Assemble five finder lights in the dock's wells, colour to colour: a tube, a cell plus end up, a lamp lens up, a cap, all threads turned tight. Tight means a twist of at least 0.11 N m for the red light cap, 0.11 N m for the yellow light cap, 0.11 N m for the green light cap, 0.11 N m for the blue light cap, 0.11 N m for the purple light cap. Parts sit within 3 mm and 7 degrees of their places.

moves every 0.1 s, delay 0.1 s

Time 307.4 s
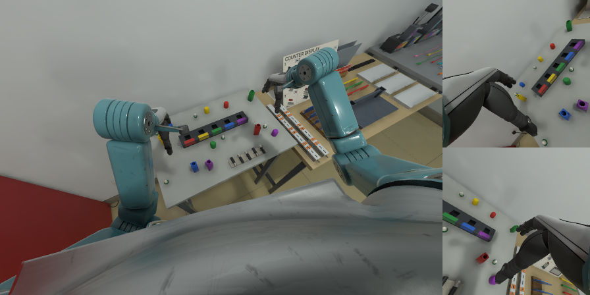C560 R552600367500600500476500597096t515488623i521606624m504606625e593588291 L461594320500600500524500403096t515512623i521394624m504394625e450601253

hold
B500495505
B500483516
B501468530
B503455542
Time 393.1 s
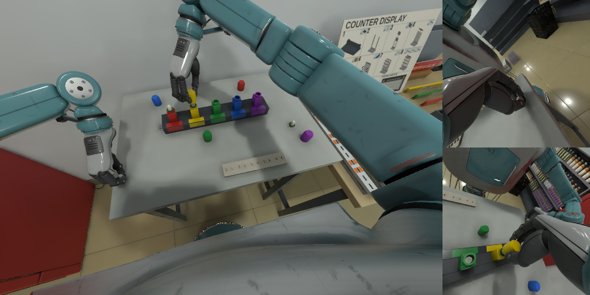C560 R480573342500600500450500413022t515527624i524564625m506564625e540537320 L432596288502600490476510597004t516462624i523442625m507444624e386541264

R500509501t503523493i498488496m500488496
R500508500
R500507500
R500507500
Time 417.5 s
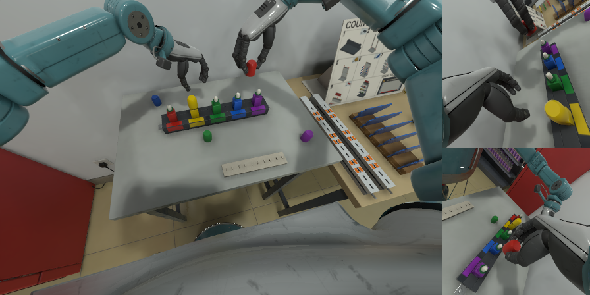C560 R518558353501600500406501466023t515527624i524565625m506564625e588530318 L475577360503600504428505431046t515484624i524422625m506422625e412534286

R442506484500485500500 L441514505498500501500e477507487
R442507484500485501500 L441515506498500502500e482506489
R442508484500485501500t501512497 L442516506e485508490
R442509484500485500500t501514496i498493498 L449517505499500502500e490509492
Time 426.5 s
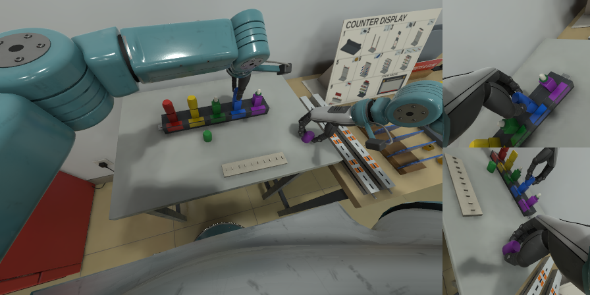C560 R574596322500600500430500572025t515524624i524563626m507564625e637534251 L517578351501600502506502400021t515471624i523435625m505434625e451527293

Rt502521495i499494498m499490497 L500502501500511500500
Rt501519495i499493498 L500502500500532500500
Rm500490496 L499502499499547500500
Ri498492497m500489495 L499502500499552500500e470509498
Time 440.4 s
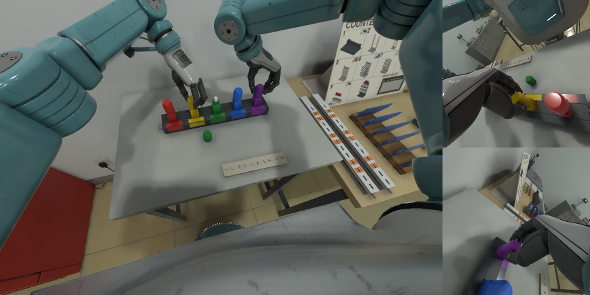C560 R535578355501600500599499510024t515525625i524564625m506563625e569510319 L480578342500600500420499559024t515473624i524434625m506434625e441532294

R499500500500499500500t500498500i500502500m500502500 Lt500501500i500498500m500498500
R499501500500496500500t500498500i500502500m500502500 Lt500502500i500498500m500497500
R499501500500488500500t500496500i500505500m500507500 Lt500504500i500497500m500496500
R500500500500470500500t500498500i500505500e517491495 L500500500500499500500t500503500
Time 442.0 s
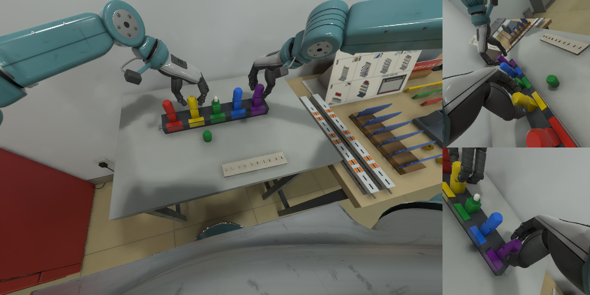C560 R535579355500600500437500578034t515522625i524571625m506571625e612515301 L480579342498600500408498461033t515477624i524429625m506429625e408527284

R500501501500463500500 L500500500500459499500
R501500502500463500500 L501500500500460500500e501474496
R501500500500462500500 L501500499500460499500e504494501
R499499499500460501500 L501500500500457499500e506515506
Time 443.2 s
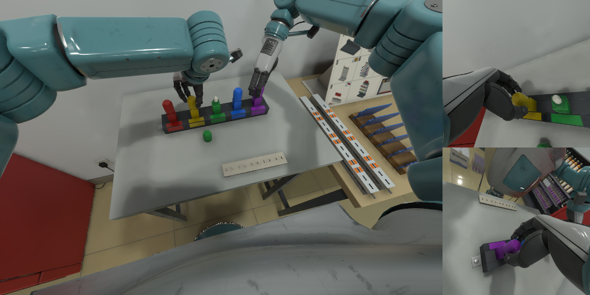C560 R535579356499600499461499408034t515522625i524571625m506571625e577527321 L480579342501600500588499452033t515477624i524429625m506429625e440524293

R500500500500469499500 L501500499500466501500
R500499501501488498500
L500500500500498500500
hold
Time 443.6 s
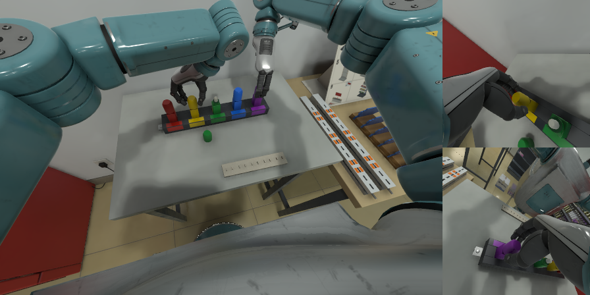C560 R534578356500600499488499401034t515522625i524571625m506571625e569526322 L480578342500600500598500481033t515477624i524429625m506429625e448525293

Rt500502500i500501500 Lt500499500m500501500
R501500500500501500500t500506500i500496500m500495500 Lt500495500i500505500m500505500
R501500500501502500500 Lm500505500
Rt500505500m500495500 Lt500496500i500505500m500505500
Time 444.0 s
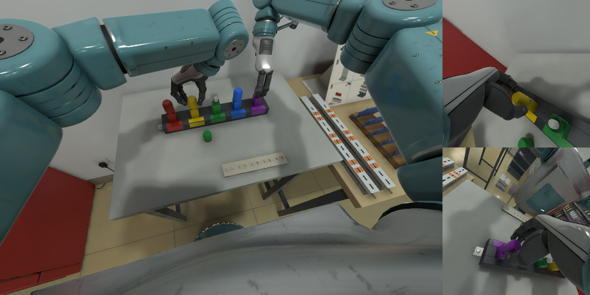C560 R535578356500600500487500401027t515526625i524568625m506568625e570526322 L480578342500600500598500481026t515474624i524433625m506433626e448525293

Rt500500499i500496500 Lt500501500i500501500m500506500
R500500500500501500500m501500500 L500500500500501500500t501496499i499502499m500502499
R500500500500502500500t500507499i499499500m500497499 L500500500500502500500t501486496i499506498m500505497
R500500500500508500500t502517496i499496498m500494497 Lt501482495i499507498m500506497
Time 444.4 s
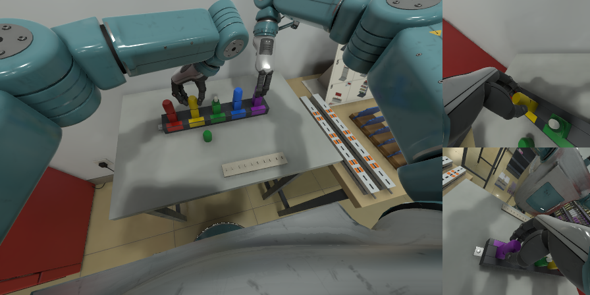C560 R535578356500600500485500401025t515526624i524566625m506567625e570526322 L480578342500600500598500479023t515473624i524434625m506435625e447525293

R500500500500516500500t502519495i499495498m500492497 L500500500i499507498
R501500500501531500500i499493498 L500500500500501500500i499508498m500507497
R501500500501546500500m500491497e546498489 L500500500500502500500
R501500500500556500500t502517495i499492498 L500500500500508500500t501484496
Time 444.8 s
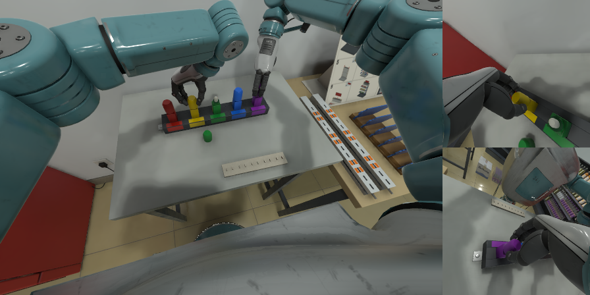C560 R535579356501600501446501416023t515529624i524567625m507566625e582526320 L480578342500600500597500478022t515472624i524434625m506435625e447525293

R501500500500559500500t502519494i499491498m499490496e558494476 L500500500500516500500m500508497
R501500500500560501500t502522493i498490497m499488496 L500500500500530500500t501483495i499509498
R501500500500560501500 L500500500500545500500
R500500499500556501500i498489497e539489473 L500500500500551500500t501482495e455490493
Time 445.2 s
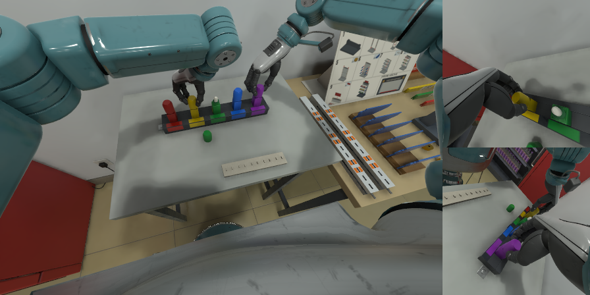C560 R535579356501600500401501486022t515529624i524567625m506566625e604524310 L480579342500600500580500440022t515472624i524435625m507435625e436523293

R499500499501549501500 L499500500499547500500t502480494i498510497m499509497
R500500500501544501500e517482483 L500500499499543500500t502479493i498511497m499510496
R500500500500541501500 L500500499500540499500
R500500499499539500500 L499500500500538499500e468500488
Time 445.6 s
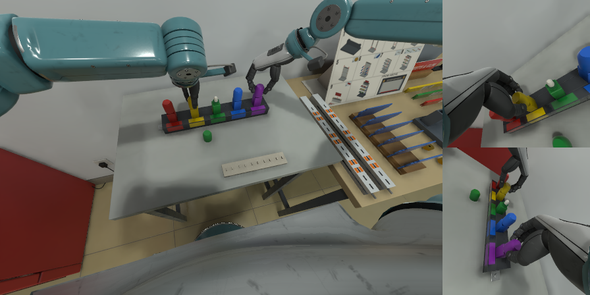C560 R535578356501600500413500549022t515529624i524566625m506566625e612517302 L480578341500600500528500404021t515471624i524434625m506435625e420521289

R500500499499538500500e502498498 L499500500499536500500e481499492
R500501500500540500500e500512503 L500500500499538500500e487497494
R500501501500544500500 L500501500500543500500e474508488
R500500501500547500500 L499501500500546499500e477509489
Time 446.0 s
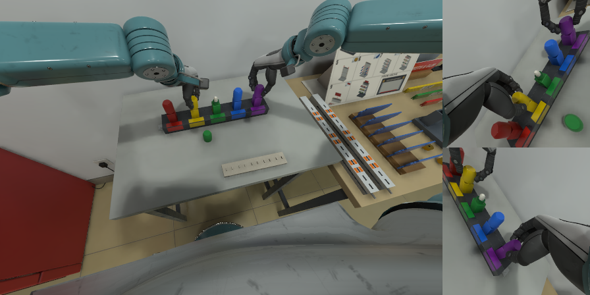C560 R535579355500600499461501592022t515529624i524566625m506566625e611517303 L480579342499600499464499407021t515471624i524434625m506435625e409522284

R499500501501547500500 L498501500500545499500
R500500501501546500500 L500500501500544500500
R500500501500545500500 L500500500500544500500
R500500501500545500500 L500501500500544500500e508516506
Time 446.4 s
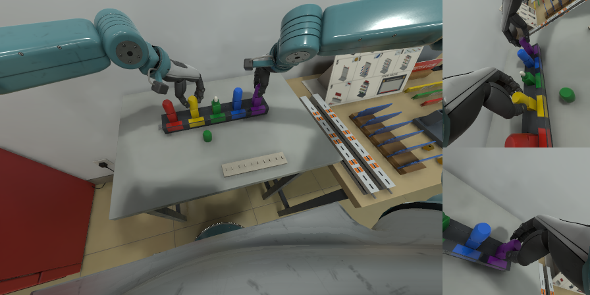C560 R535579356499600500526501597022t515529624i524566625m506566625e600515311 L480579342499600500416499446021t515471624i524434625m506435625e406527282

R500500500500546500500 L500501500500545500500
R500500500500550499500 L500500501500550501500
R500501501500555499500e452498516 L500500500500555501500
R500500500500552499500e456491510 L501500500500552500500
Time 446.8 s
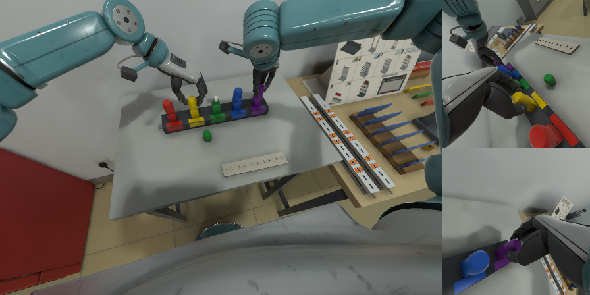C560 R535579356499600500579501562022t515529624i524566625m506566625e582514318 L480579342499600500400499506021t515471624i524434625m506435625e417533288

R500500500500545500500e464489505 L501500500500545500500
R500500501500540500500e470493503 L500501501500539501500
R500500501501527500500 L500500500501527501500
R500500500501511500500
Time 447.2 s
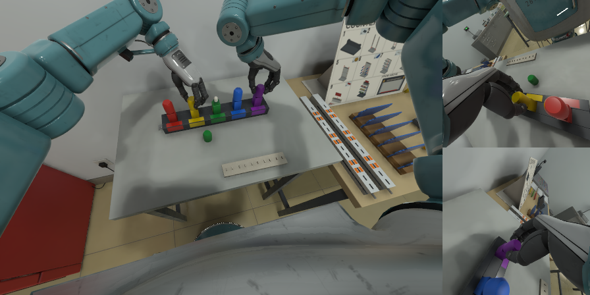C560 R534579356499600500599501510022t515529624i524566625m506566625e570511320 L480579342500600500418500557021t515471624i524435625m506435625e439532293

hold
L499500501500500501500
hold
hold
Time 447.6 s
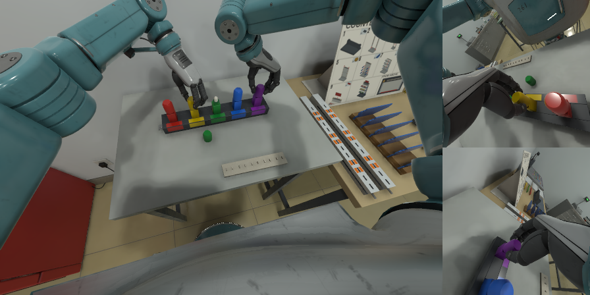C560 R534579356499600500600501509022t515529624i524566625m506566625e570512320 L480579342499600500419499559021t515471624i524434625m506435625e441532293

hold
Rt501514496i499494498m500493497 Lt500487497i499507498m500506498
R500500500500499500500t500502500i500499500m500499500 Lt500498500i500501500m500501500
Rt500499500i500501500m500501500 Lt500501500i500499500m500499500
R500500501500498500500t500499500i500501500m500501500 Lt500501500i500498500m500498500
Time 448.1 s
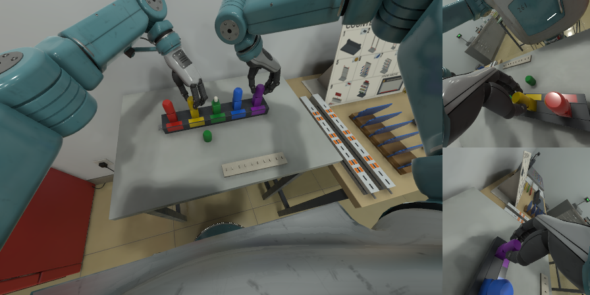C560 R534579356499600500600501510025t515527625i524567625m506567626e570512320 L480579342499600501419499559024t515473624i525434626m506434625e441532294

R500500501500496499500t500499500i500502500m500502500 Lt500501500i500498500m500498500
R500500500500491499500t500498500i500503500m500503500 Lt500502500i500497500m500498500
R500500499500474500500t500497500i500503500m500504500e515490495 L500500500500499500500t501503500i500496500m500497500
R501500500500456501500i500501500m500502500 L500500500500498500500i500497500
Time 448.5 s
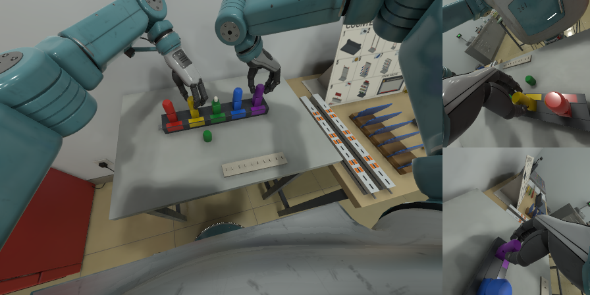C560 R534579356500600500598500521029t515526625i524570625m506569626e573510319 L480579342499600501419499559028t515475624i525431626m506432625e440532293

R501500500500447500500t500498500 Lt500502500m500498500
R501500499500445500500e542494486 L500500500500499500500i499500500
R500500499499444500500t500499500 L500501500500497500500m500499500
R500500499499445500500 L500501500500492500500
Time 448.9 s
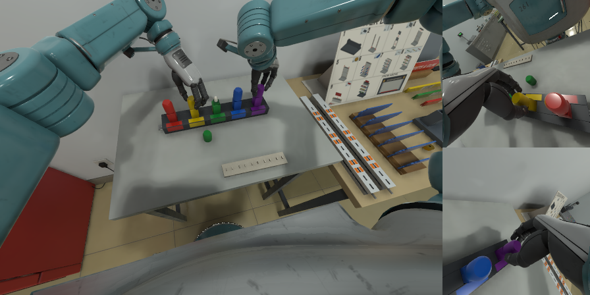C560 R535579356500600500548500588032t515523625i524570625m506571626e589507313 L480579342499600501417499556033t515477624i524429626m506430625e439532293

R500500500500451500500i500501500 L500500500500478500500
R500500500500456501500e537507480 L499500500500464500500e445502488
R500500500500458501500 L498499499500456500500
R501500500500456500500 L499499499500452499500
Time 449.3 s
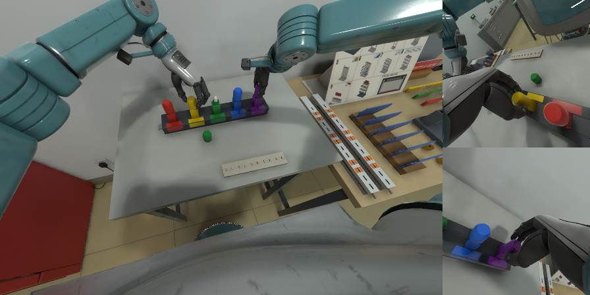C560 R535579355500600500490500599033t515523625i524571625m506571626e606511305 L480579342498600500403498524033t515477624i524429626m506429625e420533289

R501500501499455500500e521507486 L501499500501450499500e457485481
R500500500499457500500 L501500499501453499500
R500499501500460501500 L500500499500457499500e481471487
R501500501501462501500 L501500499500459498500
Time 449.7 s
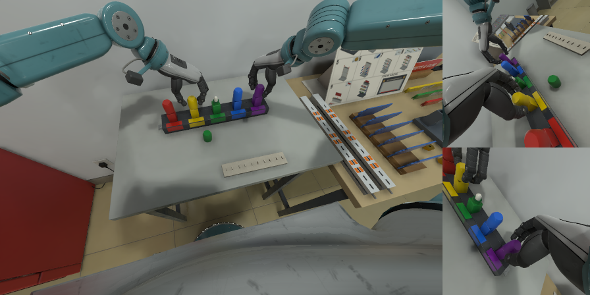C560 R535579355501600499434502575033t515523625i524571625m506571626e612514301 L480579342498600500410498457033t515477624i524429626m506429625e407525283

R501500501501463500500 L501500500500460499500
R500501500500462500500 L501500499500460499500e503491500
R499500500500461500500 L500500500500458499500e504510504
R499500500500457500500 L500500501500452499500
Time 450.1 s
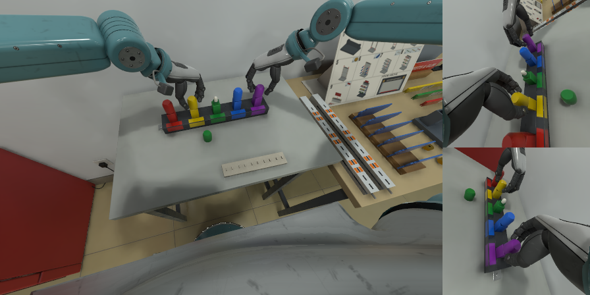C560 R535579356501600499405501531033t515523625i524571625m506571626e610520305 L480579341499600499448499415033t515477624i524429626m506429625e407521283

R500500500500451500500 L501500501500446500500
R500500500500446500500 L501498501501442500500
R499500500500444500500e454509527 L500499501501440500500
R499500501500444500500 L500500501500439500500
